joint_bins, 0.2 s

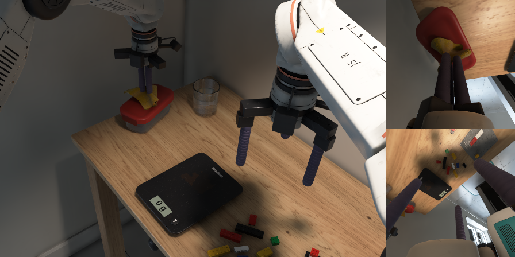R joints 131 12 64 81 101 101 -154, 592 26 282, 0 0 -100, 0 -100 0, 116. L joints 135 17 -22 75 23 -68 -11, 646 529 112, -1 -1 -100, 0 -100 1, 9. Torso joints 607. Camera 161 -252 775, 48 57 -66, 78 -62 3

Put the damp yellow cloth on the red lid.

128 128 128 128 128 128 128 255 123 130 129 129 126 135 125 10 128
